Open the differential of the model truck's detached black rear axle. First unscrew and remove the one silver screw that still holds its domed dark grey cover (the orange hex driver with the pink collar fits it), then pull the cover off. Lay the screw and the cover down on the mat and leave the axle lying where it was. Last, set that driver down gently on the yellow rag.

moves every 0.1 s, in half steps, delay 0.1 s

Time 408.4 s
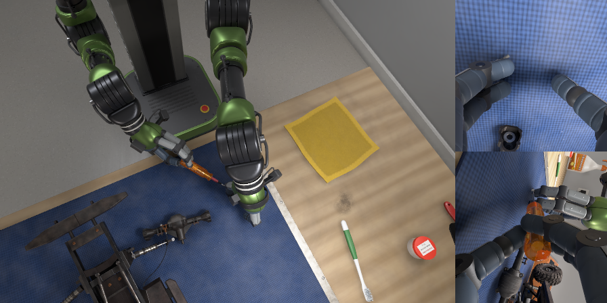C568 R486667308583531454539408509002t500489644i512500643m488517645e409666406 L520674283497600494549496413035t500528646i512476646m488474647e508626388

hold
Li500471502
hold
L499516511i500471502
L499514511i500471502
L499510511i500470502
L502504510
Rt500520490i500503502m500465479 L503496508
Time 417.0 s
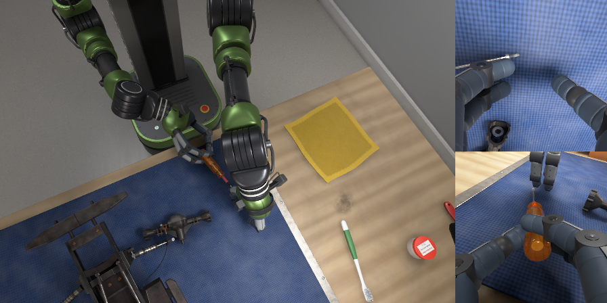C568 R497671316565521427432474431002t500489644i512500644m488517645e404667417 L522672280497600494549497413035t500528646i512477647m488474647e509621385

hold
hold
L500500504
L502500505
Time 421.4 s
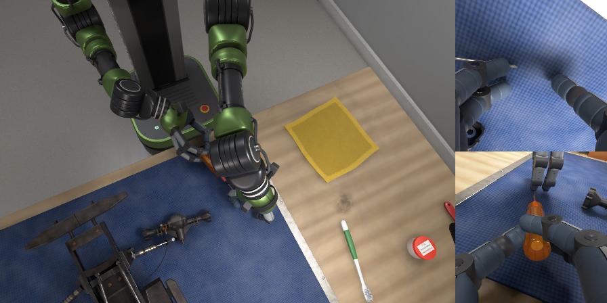C568 R496671317565521427432474432001t500490644i512499643m488517645e403667418 L525674282499600494578497437037t500528646i512472646m488474647e507618383

hold
R491498513t500532477i500483487m500467485 Li500508501
Li500509500
R491496513t500532477m500465484
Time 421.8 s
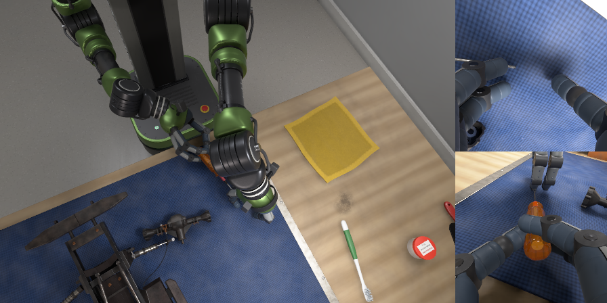C568 R496672318565521427432474432000t500491643i512496641m488519646e403667419 L525674282498600494578498437038t500528646i512471647m488474647e507618383

Rt500528480i500486491m500461480 Li500510500
Rt500527482m500459478
Li500510500
Li500511500
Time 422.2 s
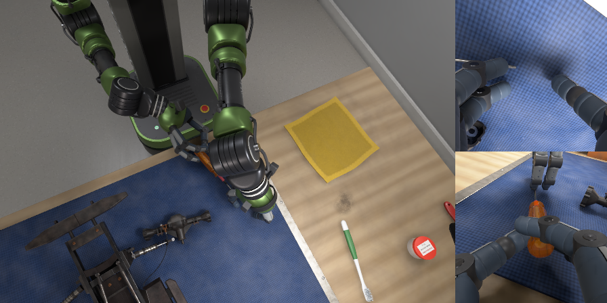C568 R495671318565521427432474432000t500493642i512495640m488521648e402667420 L524674282498600494578498437038t500528646i512471647m488474647e507618383

Li500512499
R500494504502498501500m500458477
R501488503504498505500 Li500511499
R506478497509500509500t500523487i500490494m500462480 Li500501500
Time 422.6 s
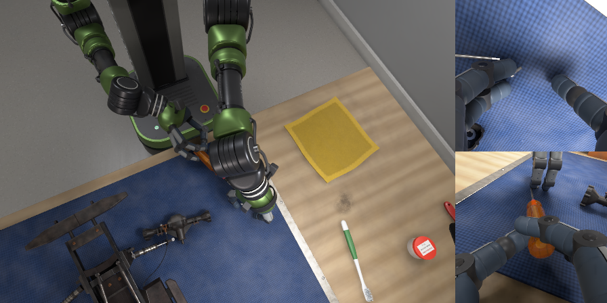C568 R495671319565522428432474431000t500493641i512495640m488520648e402667420 L524675282499600494578497437034t500528646i512479646m488474647e507618383

R507472495512500511500t500517491i500494496m500466483 Li500499500
R510468494515500515500t500517492i500494497 Li500497501
R508466493517500515500 Li500496501
R508466493517500515500 Li500495501
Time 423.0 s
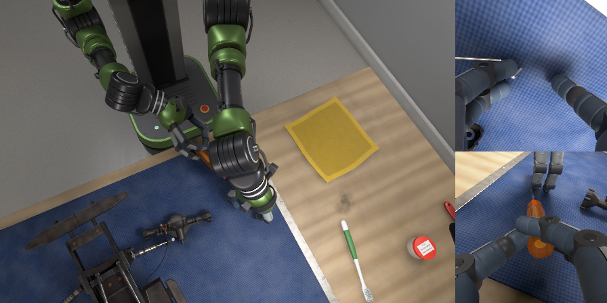C568 R496667318564531430434475429000t500492642i512496640m488520648e404667416 L525675282499600493578497437034t500528646i512479646m488474647e507618383

R508466493517500515500 Li500494501
R509466491515500515500 L500506504i500494501m500501499
R509466491515500515500 Li500493501
R508472493513500514500 Li500493502
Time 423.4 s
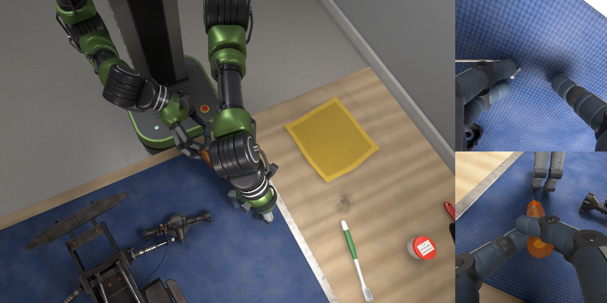C568 R497662316561543433436476427000t500492642i512496641m488520648e409667409 L525675282499600493578496437035t500528646i512478645m488473646e507618383

R505476494511500510500 Li500492502
Li500491503
R502492501503500504500 Lm500500501
Li500490503
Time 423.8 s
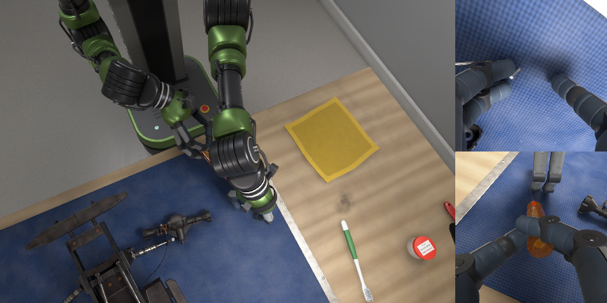C568 R498659315558550436438476425000t500492642i512496641m488520648e413666403 L525675281499600493578496437034t500528646i512478645m488474646e507619383

Rt500517492i500493496m500466482 Li500489503
hold
Li500488503
hold
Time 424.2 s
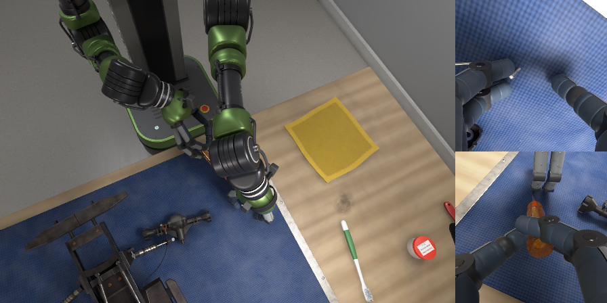C568 R498659315558551436438476425000t500492642i512496641m488520648e413666403 L525675281499600493578496437035t500528646i512477646m488474647e507619383

L499504506i500487503m500499500
L499498506
L499490506i500487503
R496502503497500496500 L495478504502500501500i500487502
R492508507496500495500t500520490i500491494m500463479 L491462504501500503500i500487502
R487516511491500491500t500523487i500488492m500460476 L477446501500506509500
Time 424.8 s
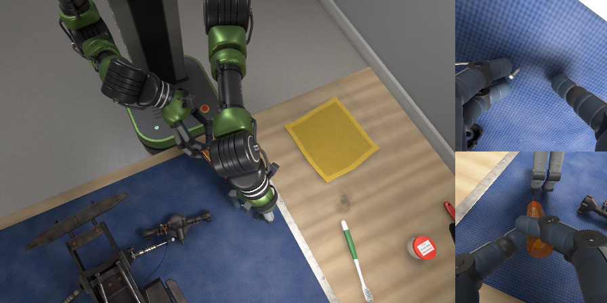C568 R498658315558550436438476425000t500492642i512496641m488520648e413666403 L525674282499600493578496437036t500528646i512475647m488474647e507619383

R480522517488500489500t500523488m500460477 L460442499500514518500i500502499m500501500
R476530519483500485500t500518492i500493496m500464480 L437446495499530524500i500509498
R476536519480500483500t500516493i500494497m500465481 L416454492496544529500
R479542518479500480500 L405464491492554528500i500506499
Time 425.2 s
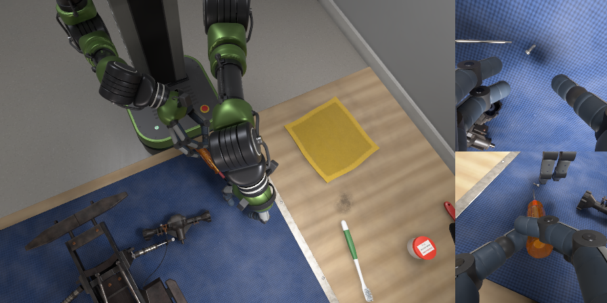C568 R496661317560544434437476426000t500492643i512495640m488519648e408667410 L520667281493600494575501434041t500528646i512466648m488474647e507618383

R485544517477500479500i500494496 L407470492487558525500
R489544512479500480500 L421476495484550519500
R491540509483500485500 L441482496485538515500
R495532506488502489500 L462488499488524510500
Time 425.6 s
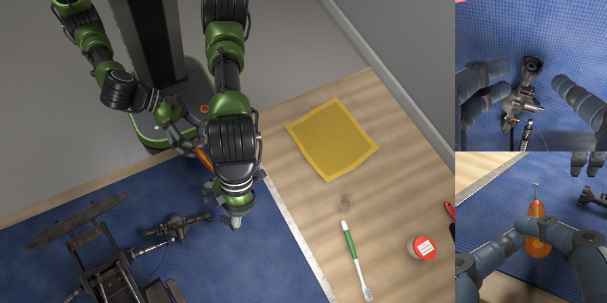C568 R492668320565527429434474430000t500491643i512495640m488519648e402667420 L504661279476597493548506413037t500528646i512473647m488474647e506620384

R498524504
R500520504
R501514503498500499500 L498498504
R499512502 L500498504499500502500
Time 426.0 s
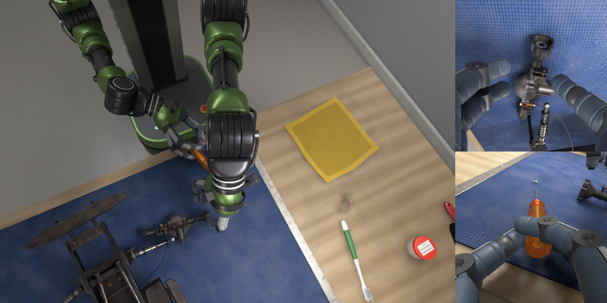C568 R492673320566520427432474431000t500491643i512495640m488519648e400667423 L499659279471595492539504408037t500528646i512473647m488474647e505622385

R499508502
R499506502m500464480 L501498503
hold
hold
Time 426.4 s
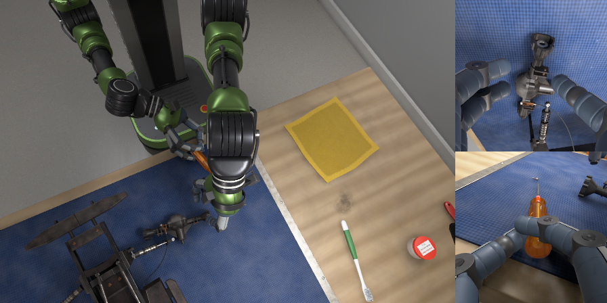C568 R492675320566520427432474431000t500491643i512495640m488519648e400667423 L499659279470595491539504408037t500528646i512473647m488474647e505622385

hold
Rt500511496i500496498m500474487 L499504502t500499500i500501500m500501500
Rt500504499i500499499m500490497 L497512501500502500500t500495499i500504499m500504499
Rt500499500i500501500m500501500 L495524497500504500500t500499500i500501500m500501500
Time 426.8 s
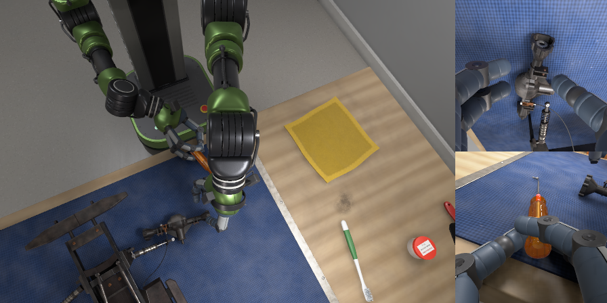C568 R492675320566520427432474431000t500491643i512495640m488519648e400667423 L499659279470595491539504408036t500527646i512474647m488474647e506622385

Rt500498500i500502500m500502500 L493532496500506500500t500499500i500501500
Rt500497500i500503500m500503500 L493540496
Rt500496500i500504500m500503499 L492542498500504500500
Rt500487501i500522504m500510499 L492538498
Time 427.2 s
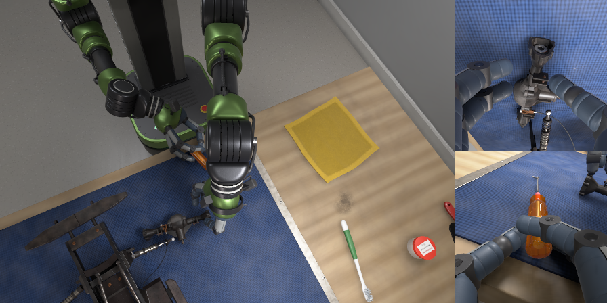C568 R492675320566520427432474431004t500489644i512497641m488522648e400667423 L498664278470595492536504407033t500525645i512475647m488476647e505621385

Ri500524505m500507499 L492532498
R501498503t500490501i500522504m500503499 L493526501500502500500
Rt500495501i500513503m500498500 L495522502
Rm500496500 L496516503
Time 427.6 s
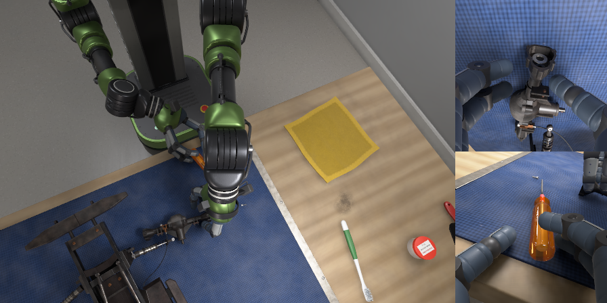C568 R492675320566520427432474431030t500477645i512518645m488529647e400667423 L496670277470595493535504406033t500525645i512475647m488476647e505621384

Rm500497500 L497510501
Rt500499500i500502500 L499504502
hold
hold
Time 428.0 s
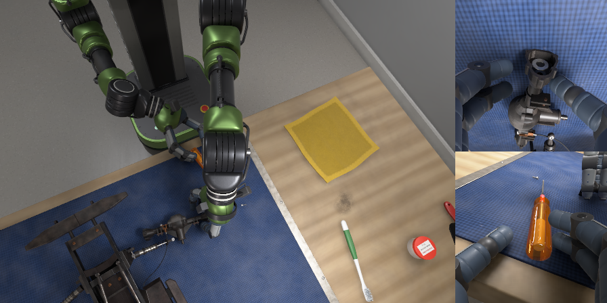C568 R492675320566520427432474431033t500475645i512524647m488526647e400667423 L496673277470595493535504406033t500525645i512475647m488476647e505620384

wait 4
L502498505
hold
hold
Rt500499500
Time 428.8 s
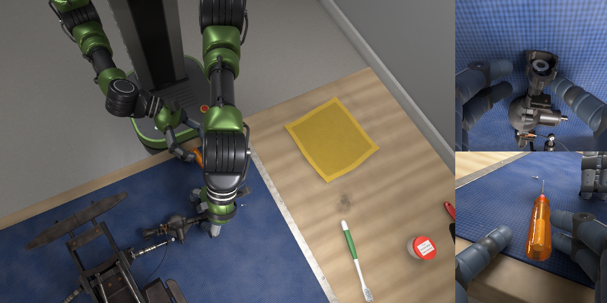C568 R492675320566520427432474431034t500474645i512525646m488526647e400667423 L496673277470595493535504406033t500525645i512475647m488476647e505621384

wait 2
Rt500499501 Lt500495500i500505500m500505500
hold
Lt500495500i500505500m500505500
Lt500501500i500505500m500505500
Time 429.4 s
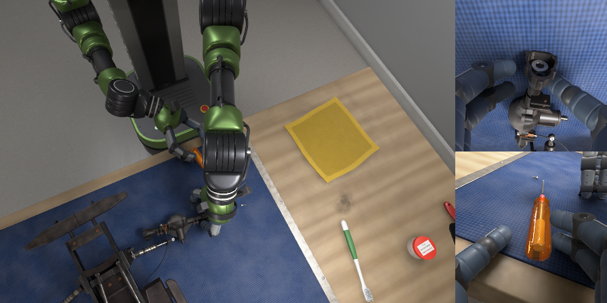C568 R492675320566520427432474431035t500474646i512525646m488526647e400667423 L496673277470595493535504406027t500523646i512478647m488479647e505621384

Li500505500m500505500
Li500505500m500505500
Li500505500m500505500
Rt500500499 Li500505500m500505500
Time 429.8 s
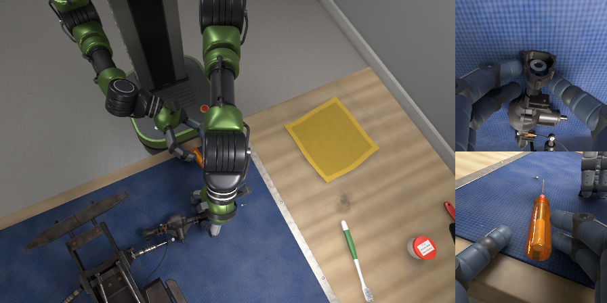C568 R492675320566520427432474431035t500473646i512525646m488526647e400667423 L496673277470595493535504406022t500523646i512484647m488485647e505621384

Li500501500m500505500
Lm500506500
Lm500506500
Lm500506500
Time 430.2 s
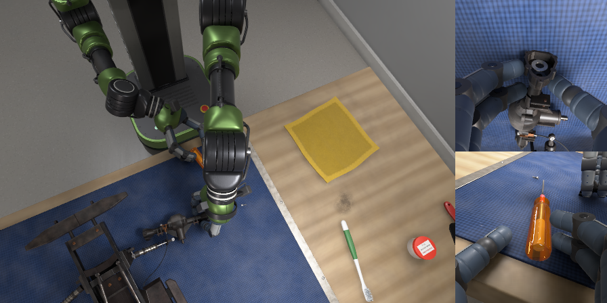C568 R492675320566520427432474431035t500474645i512525646m488526647e400667423 L496673277470595493535504406019t500524646i512485647m488490647e505621384

Lt500496499i500504499m500503499
Lt500482493i500514494m500512493
Lt500469484i500525488m500523486
Lt500462477i500530483m500530480
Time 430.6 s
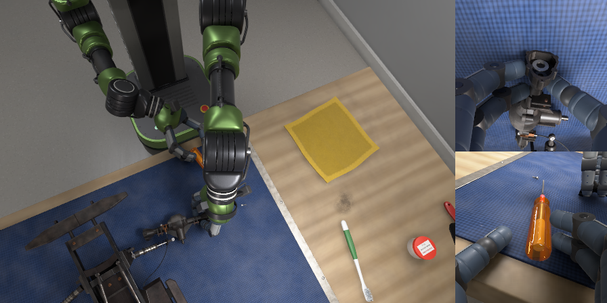C568 R492675320566520427432474431035t500474645i512525646m488526647e400667423 L496673277470595493535504406014t500521645i512488646m488493647e505621384

Lt500468482i500526486m500526484
Rt500500501 Lt500474487i500523488m500523487
Lt500477490i500522490m500521489
hold
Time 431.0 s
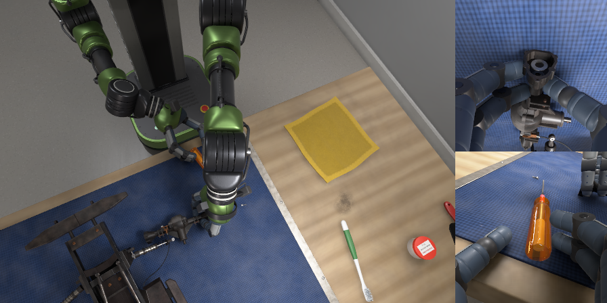C568 R492675320566520427432474431035t500474645i512525646m488526647e400667423 L496673277470595493535504406010t500518643i512488646m488493646e505621384

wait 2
R497496505t500493500i500507501m500506500
R495492509t500491499i500507500
R490484515t500491499i500506500 L501494503
R484476521 L501492503
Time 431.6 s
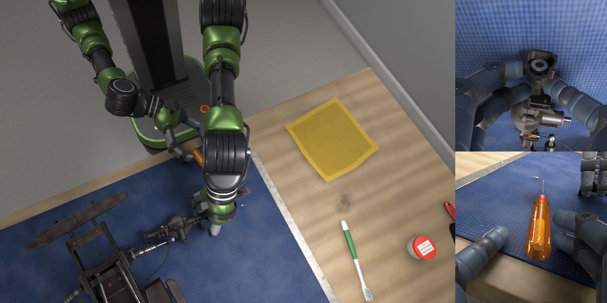C568 R491675320566520427432474431043t500469646i512529647m488529647e400667424 L496673277470595493535504406011t500519643i512488646m488493646e505621384

R478462525t500501500 L501488503
R476446524498500504500 L501484503499500502500
R478436511494504512500 L501478503500502504500
R481434493486508522500 L503476504502502510500
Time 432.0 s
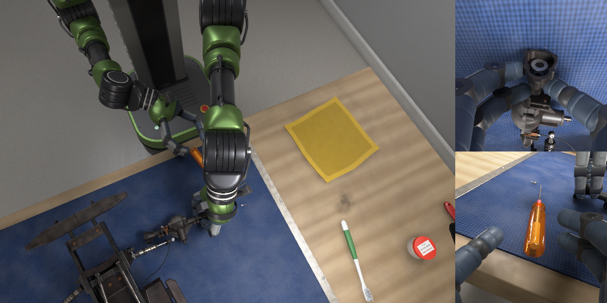C568 R488669324566520427432474431049t500466645i512532647m488532647e398667427 L496672277470595493535504406011t500519643i512488646m488494646e505621384

R485442463476516537500 L503474504504504513500i500523489
R489452438466522548500 L503476506505504516500t500473487i500526486m500523486
R489464418456524558500 L503478506506506519500t500471485i500527485m500523486
R487476408449524564500 L503476506505506521500t500468481i500529482m500525483
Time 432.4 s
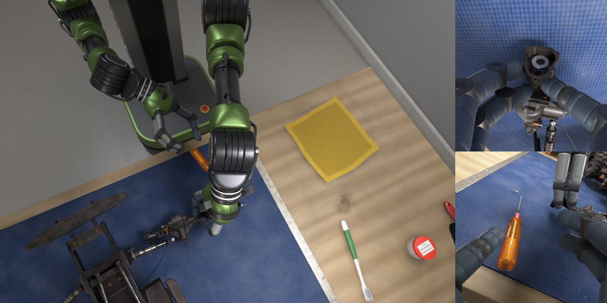C568 R485661321559522422434458438047t500467645i512532647m488532647e400667423 L496669277465594495533507406007t500517643i512489646m488496645e506619383

R486486405448522570500 L503476506505506521500t500468482
R485494407448520574500 L503476506505506521500i500530482m500526483
R484502410452516579500 L503476506505506521500
R483508417459514580500 L503480506504506518500
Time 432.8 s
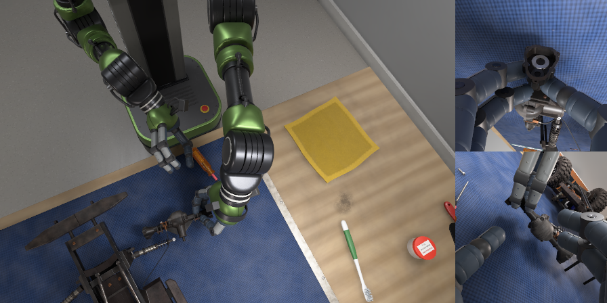C568 R483657303539515409453419466047t500467645i512532647m488532647e407667413 L496665278454589500528515405007t500517643i512490645m488496645e510615381

R483512428465510576500 L502484505503504515500
R487514442473508569500 L502488505
R490512459480506555500 L502492505
R493508474487504538500 L500494504501500503500
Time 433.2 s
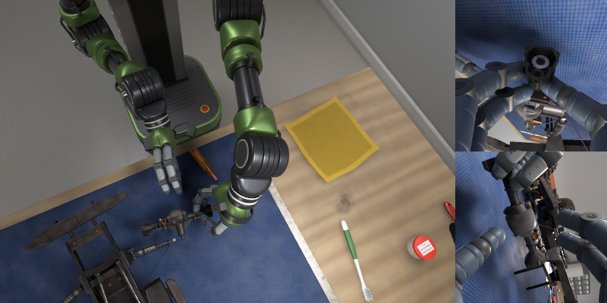C568 R480659290528509404491401488047t500467645i512532647m488532647e413666405 L496663278446584503524519405007t500517643i512490645m488496645e512611380

R497506489492504523500
R497502496
L500496504
R499498502500500500500
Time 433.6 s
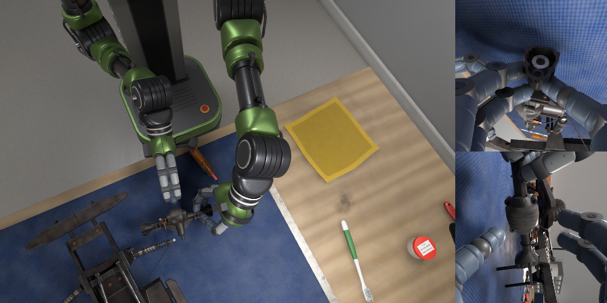C568 R479660286524508403508400494047t500467645i512532647m488532647e415665403 L496662278445584504524520405007t500517643i512490645m488496645e513610380

hold
hold
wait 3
L499496506
hold
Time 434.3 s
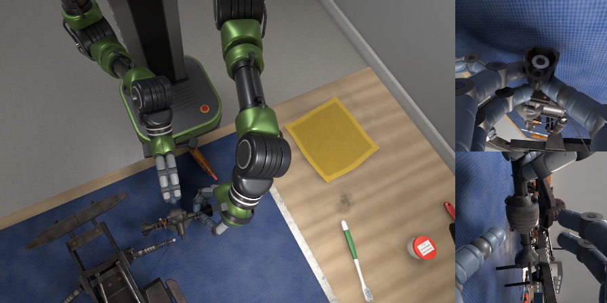C568 R479660286524508403508401494047t500467645i512532647m488532647e415665403 L497662278445584504524520405007t500517643i512490645m488496645e513610380

hold
hold
hold
L500496504501502503500
L499494502503502504500i500531481m500525484
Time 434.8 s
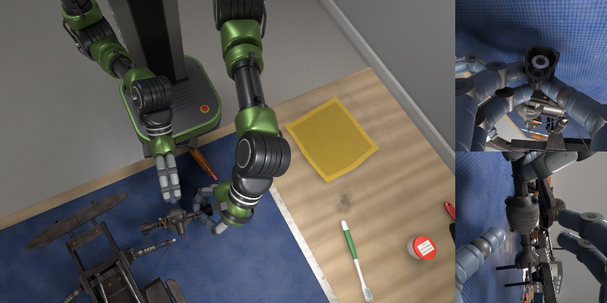C568 R479660286524508403508401494047t500467645i512532647m488532647e415665403 L496662279445584504524520405007t500517643i512490645m488496645e513611380

R501500498 L500492500506504505500
R502500496 L499492502507504504500
R503502490 L500492504507504504500
R504504484
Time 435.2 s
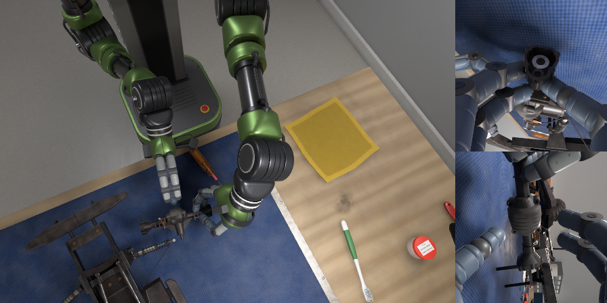C568 R479661286524508403508401494047t500467645i512532647m488532647e415665403 L496662278444582507522523405007t500517643i512490645m488496645e513604377

R507504479
R508502477
R508502477
R507502479 L500496509
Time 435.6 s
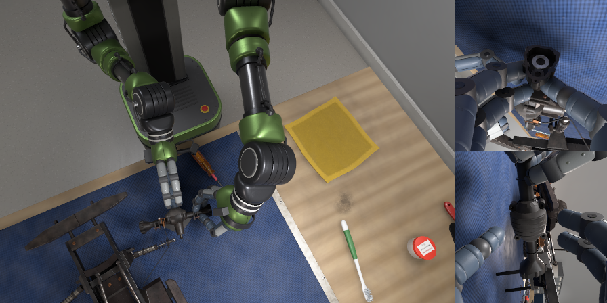C568 R480662282524508403508401494047t500467645i512532647m488532647e417665400 L496661278443582509521525406007t500517643i512490645m488496645e514595375

R505502482
R504500484
R503500490
R501500494
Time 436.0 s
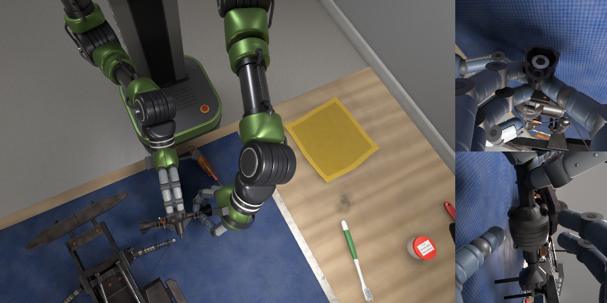C568 R481662278524507403508401494047t500467645i512532647m488532647e418664398 L496661278443582510521525406007t500517643i512490645m488496645e514597375

hold
hold
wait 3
Rt500505500i500495500m500494500
hold
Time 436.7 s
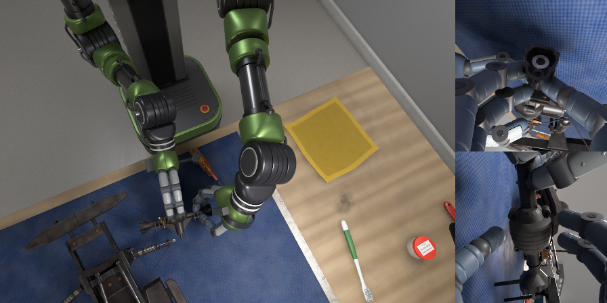C568 R481662277524508403508401494047t500467645i512532647m488532647e419664397 L496661278443582510521525406007t500517643i512490645m488496645e514598375

Rt500505500i500495500 Lt500469483i500532480m500525485
Rt500505500i500495500m500494500
Rt500505500i500495500m500494500
Rt500502500i500495500m500494500
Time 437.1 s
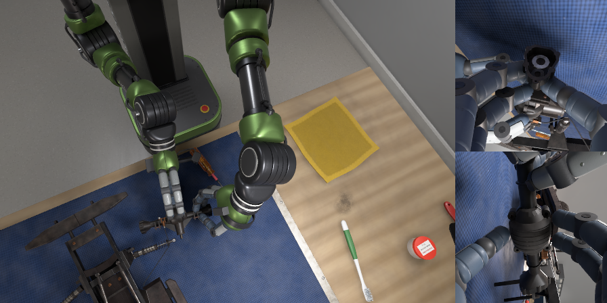C568 R481662277524508403508401494037t500473645i512526647m488526647e419664397 L496661278443582510521525406007t500517643i512490645m488496645e514598375

Ri500499500m500498500
Rt500517494i500488496m500487495
Rt500533485i500476491m500476490
Rt500542476i500467485m500467484
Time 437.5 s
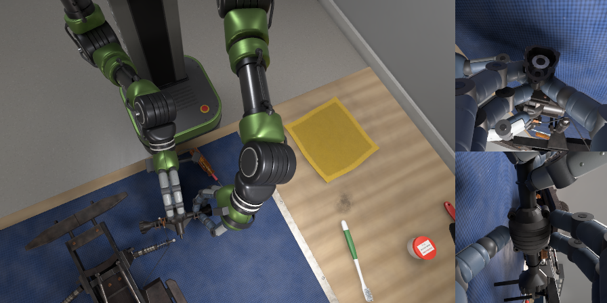C568 R481662277524508403508401494033t500474645i512524647m488523647e419664397 L496661278443582510521525406006t500517643i512490645m488496645e514598375

Rt500540477
Rm500467484
Ri500467485
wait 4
R500496504
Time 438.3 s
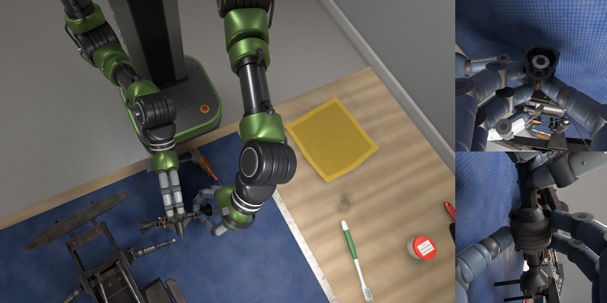C568 R481662277524507403508401494029t500477644i512524646m488522647e419664397 L496661278443582510521526406006t500517643i512490645m488497645e514597375

R501496507
R500496509
R499496511
R499496511
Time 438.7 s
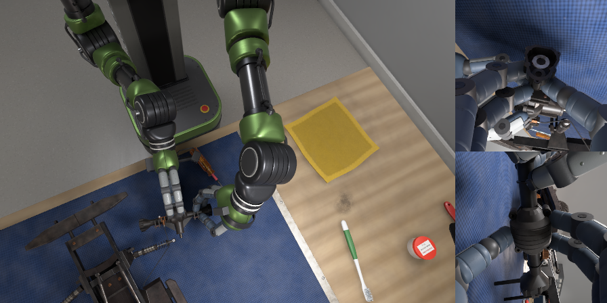C568 R481662278524507403508401494029t500477644i512524646m488522647e419664397 L496661278443582510521526406006t500517643i512490645m488496645e514597375

R498498512
R498498512
R498498512
R497496514
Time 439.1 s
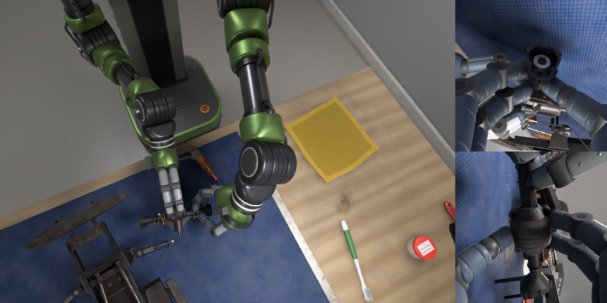C568 R481662279524508403508401494029t500477644i512523646m488522647e418664398 L496661279443582510520526405006t500517643i512491645m488496645e514598375

R496496516
R496496521
R494496524
R493494530t500536480i500468485m500467483
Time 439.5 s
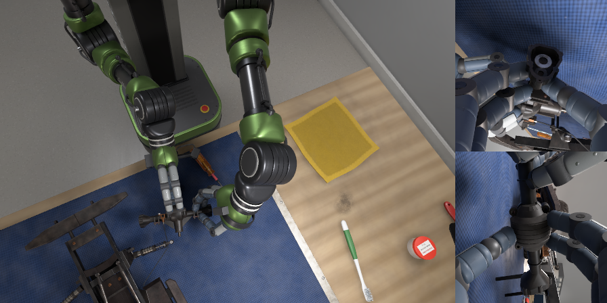C568 R480662281524508403508401494016t500484641i512518645m488517645e418664399 L496661278443582510520525405006t500518643i512492644m488497645e514598375

R494494529i500473487m500472486
R493494530
R494496524
R495496518i500481491m500485493
